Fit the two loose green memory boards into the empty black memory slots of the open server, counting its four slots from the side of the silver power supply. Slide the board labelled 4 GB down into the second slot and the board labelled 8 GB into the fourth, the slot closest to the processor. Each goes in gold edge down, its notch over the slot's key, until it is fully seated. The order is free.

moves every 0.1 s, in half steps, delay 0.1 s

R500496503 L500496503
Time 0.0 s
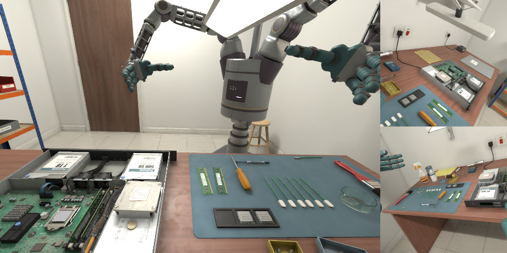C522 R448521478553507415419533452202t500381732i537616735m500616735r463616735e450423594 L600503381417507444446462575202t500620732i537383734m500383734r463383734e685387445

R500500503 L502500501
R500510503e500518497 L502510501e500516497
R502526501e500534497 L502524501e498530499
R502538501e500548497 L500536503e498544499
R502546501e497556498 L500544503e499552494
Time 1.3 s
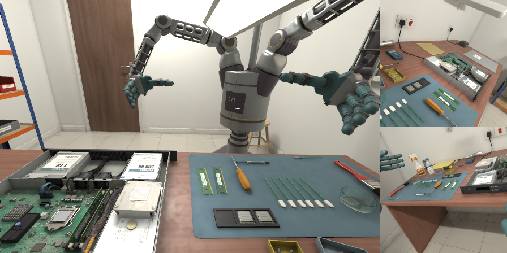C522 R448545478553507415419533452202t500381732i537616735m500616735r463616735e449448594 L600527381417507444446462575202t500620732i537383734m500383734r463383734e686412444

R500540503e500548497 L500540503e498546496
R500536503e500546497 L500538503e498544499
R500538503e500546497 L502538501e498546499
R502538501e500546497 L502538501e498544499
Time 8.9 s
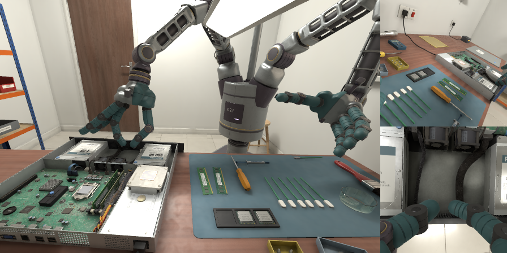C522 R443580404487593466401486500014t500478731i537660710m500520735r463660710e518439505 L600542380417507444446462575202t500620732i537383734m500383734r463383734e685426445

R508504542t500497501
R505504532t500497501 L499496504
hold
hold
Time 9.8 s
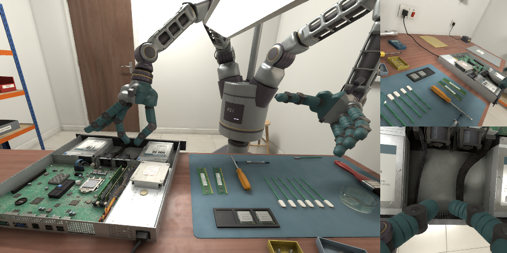C522 R444580408487594468401487500015t500477732i537660710m500520735r463660710e519437505 L600542380417507444446462575202t500620732i537383734m500383734r463383734e685426445

Rt500497501
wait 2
R504504518
R510504526
R520504536
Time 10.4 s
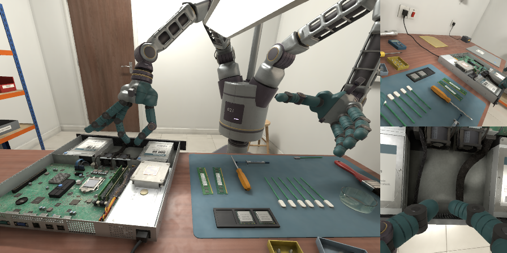C522 R445580408487594468401487499015t500477732i537660710m500520735r463660710e519436506 L600542380417507444446462575202t500620732i537383734m500383734r463383734e685426445

R528504545
R536506554
R540506559
R534508557t500491502
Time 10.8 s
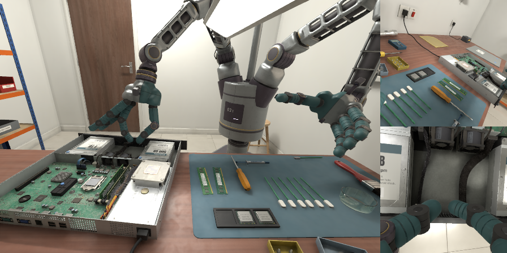C522 R449580412487593467401486500010t500482731i537660710m500520735r463660710e521429508 L600542380417507444446462575202t500620732i537383734m500383734r463383734e685426445

R522508540t500490502
R513508526t500490502
hold
R508504509t500490503
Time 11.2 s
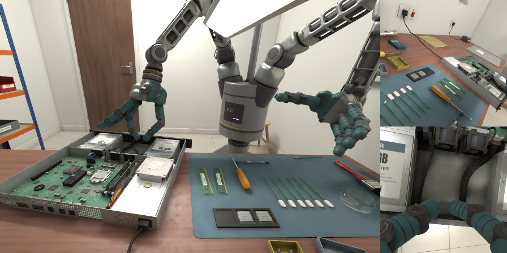C522 R452580417487593467401486500012t500480731i537660710m500520735r463660710e522427510 L600542380417507444446462575202t500620732i537383734m500383734r463383734e685426445

R508500496t500489503
R507486491
R503470490
R499450492497502500500t500498501
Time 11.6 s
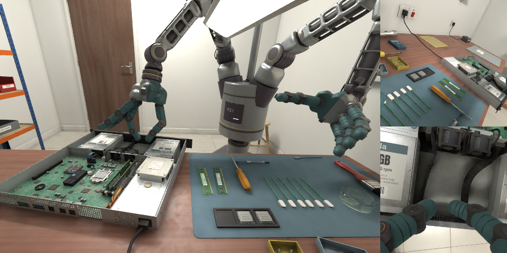C522 R453580416488594469401487499020t500472733i537660710m500520735r463660710e522428509 L600542381417507444446462575202t500620732i537383734m500383734r463383734e685426445

R499440494493504499500t500505499
R499426494488506499500t500507499
R494412488486508499500
R481414472484510498500t500504499
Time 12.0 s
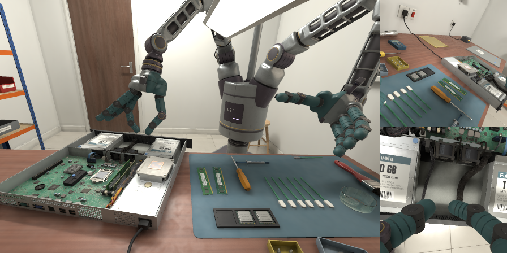C522 R453566413487592463401487503018t500474733i537660710m500520735r463660710e524419515 L600542380417507444446462575202t500620732i537383734m500383734r463383734e685426445

R465430457484510498500
R449452442485508496500
R442466434484508498500
R436478432486508499500
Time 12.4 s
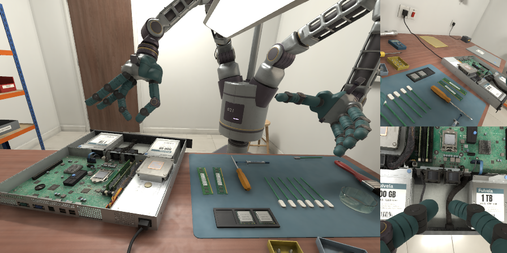C522 R445553402486588455401490511015t500476732i537660710m500520735r463660710e520421515 L600542380417507444446462575202t500620732i537383734m500383734r463383734e685426445

R436482432484508500500
R441486439484508500500e467560477
R448488446484508500500e472556481
R459488458486506502500
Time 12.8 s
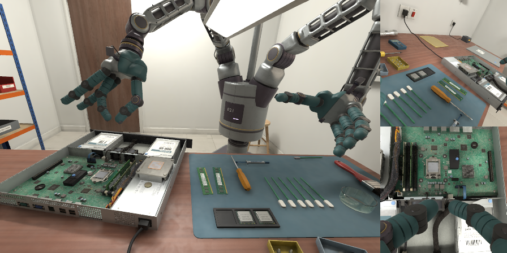C522 R433550388485585449402493517015t500477732i537660710m500520735r463660710e514433510 L600542380417507444446462575202t500620732i537383734m500383734r463383734e685425445

R468490470489504501500
R482494484
hold
hold
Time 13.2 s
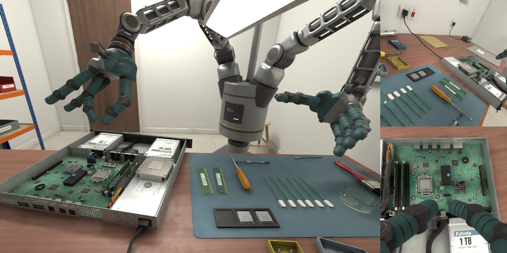C522 R428548382484583446402494520015t500477732i537660710m500520735r463660710e511438509 L600542381417507444446462575202t500620732i537383734m500383734r463383734e685425446

hold
hold
hold
R500494503
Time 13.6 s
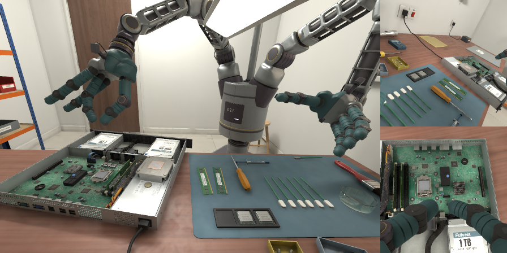C522 R428549382483582445402493520015t500477732i537660710m500520735r463660710e511437510 L600542381417507444446462575202t500620732i537383734m500383734r463383734e685426445

R499492504
hold
hold
R500496503
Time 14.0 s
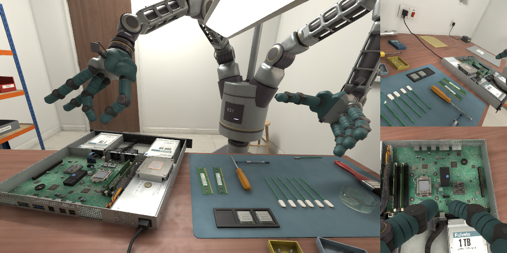C522 R428548383483582445402493520015t500477732i537660710m500520735r463660710e511437510 L600542380417507444446462575202t500620732i537383734m500383734r463383734e685426445

hold
R506498502502500501500
R516508500506500502500
R531522494512500501500
R543534491519500502500
R551542490523500503500
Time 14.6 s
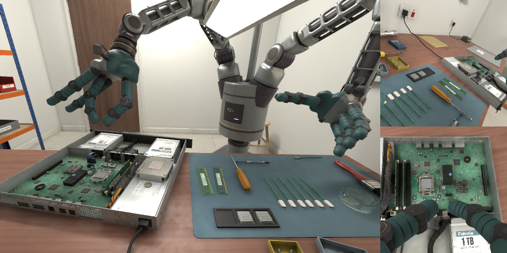C522 R432551382483585450402492519015t500477732i537660710m500520735r463660710e516441505 L600542381417507444446462575202t500620732i537383734m500383734r463383734e685426445

R556544488522502505500
R556546488522502505500
R554546489522500505500
R551546490522498505500
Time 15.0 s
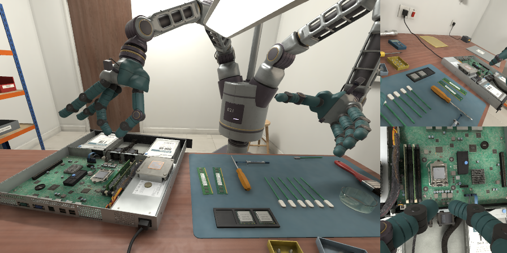C522 R443561379481591464403487518015t500477732i537660710m500520735r463660710e525452496 L600542380417507444446462575202t500620732i537383734m500383734r463383734e685425446

R542544492519500502500
R533540493514500501500
R515534497
R506524499
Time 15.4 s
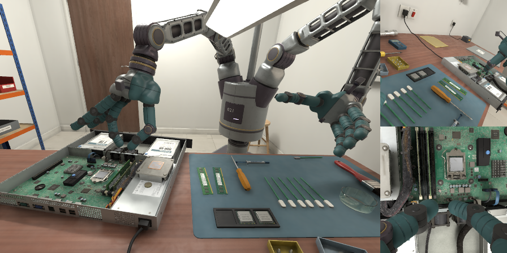C522 R451571378479595476403483516015t500477732i537660710m500520735r463660710e528466491 L600542380417507444446462575202t500620732i537383734m500383734r463383734e685425446

R498510503
hold
hold
hold
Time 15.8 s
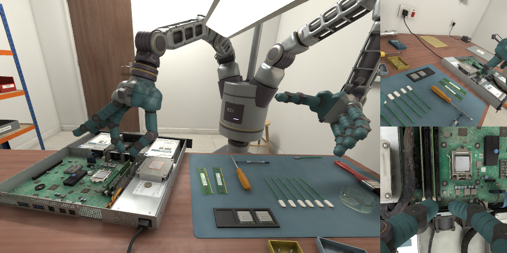C522 R451574377479595476403483516015t500477732i537660710m500520735r463660710e527466491 L600542381417507444446462575202t500620732i537383734m500383734r463383734e685425446

hold
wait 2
R499496507
hold
hold
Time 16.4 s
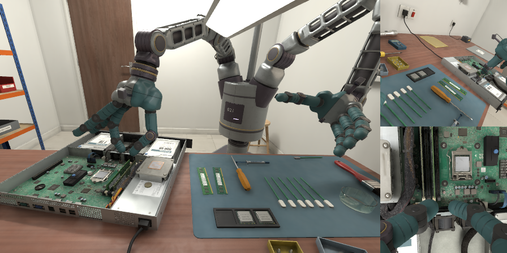C522 R451574378479595476403483516015t500477732i537660710m500520735r463660710e527466491 L600542380417507444446462575202t500620732i537383734m500383734r463383734e685426445

hold
R502506501
R500518500
R500524503
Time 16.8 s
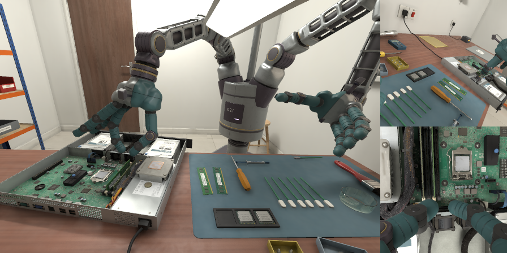C522 R451576377479595476403483516015t500477732i537660710m500520735r463660710e527468491 L600542381417507444446462575202t500620732i537383734m500383734r463383734e685425445

R499522504
R500514503
R500514503
R500514503
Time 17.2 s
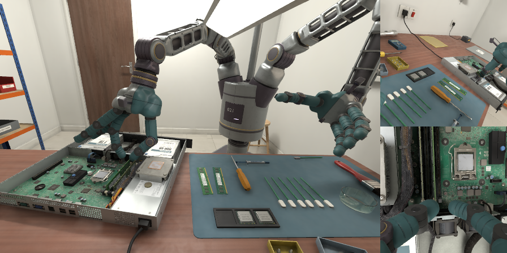C522 R451580377480595476403483516013t500479731i537660710m500520735r463660710e526470490 L600542381417507444446462575202t500620732i537383734m500383734r463383734e685425445

R500518503
R499518504503500500500t500497502
R498518506504500501500t500495503
R498516509507502501500t500494503
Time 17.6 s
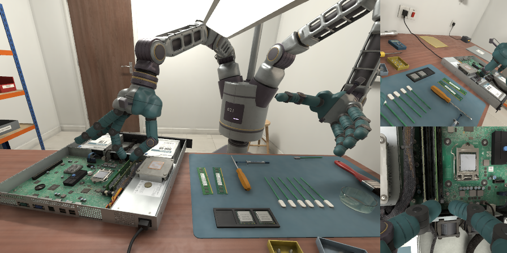C522 R451580377481595476402484515010t500481730i537660710m500520735r463660710e525472491 L600542381417507444446462575202t500620732i537383734m500383734r463383734e685426445

R497516510t500493504
R497516510t500492504
R497514510503500502500t500491504
R498506509t500491504
